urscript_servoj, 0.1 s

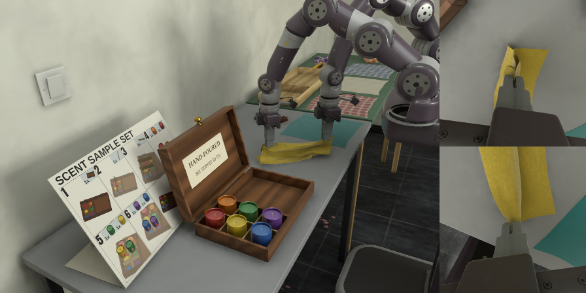R joints -44 36 18 106 0 20 4, 325 69 76, 0 0 -100, 66 -75 0, 2. L joints 2 51 -1 103 0 27 39, 485 205 78, 1 0 -100, 66 -76 0, 3. Torso joints 726. Base. Camera -5 1253 650, 50 -74 -45, -85 -53 -6
servoj([-0.7745, 0.6349, 0.3058, 1.8544, -0.0080, 0.3415, 0.0619]) # right
rq_move(250) # right
servoj([0.0354, 0.8848, -0.0187, 1.7949, -0.0016, 0.4715, 0.6810]) # left
rq_move(248) # left
set_torso([0.726])
set_base([0.000, 0.000, 0.0000])

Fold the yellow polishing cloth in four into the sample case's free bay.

servoj([-0.8311, 0.6891, 0.3227, 1.8210, 0.0014, 0.3004, 0.1098]) # right
rq_move(249) # right
servoj([0.0767, 0.9003, 0.0163, 1.8247, -0.0067, 0.3911, 0.6446]) # left
set_base([0.000, 0.000, -0.0001])
